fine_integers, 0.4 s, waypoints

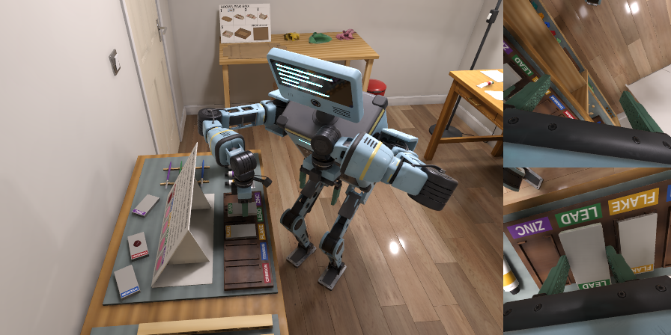R 511 -92 70, 0 0 -100, 71 71 0, 58. L 408 144 213, 0 0 -100, 0 100 0, 110. Base. Camera 1152 521 972, -58 -52 -63, -66 75 -1
51075,-9203,7034,11985,29029,36,5762,40785,14418,21342,16,-31409,1,11000,0,0,0

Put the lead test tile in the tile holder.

51066,-9187,6569,12028,28998,63,5272,40750,14405,21373,16,-31414,4,11000,-35,1,-2
